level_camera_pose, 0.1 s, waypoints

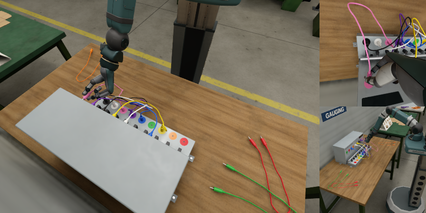R -278 463 359, -85 26 -46, 41 87 -27, 2, tips 16 35 125, 16 58 127, 6 45 65. Camera 1447, -1 83 55, 100 1 0
R431616340415526454541587473002t500500500i500500500m500500500

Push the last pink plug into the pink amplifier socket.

R431616340415527455542586472001t500508498i502490497
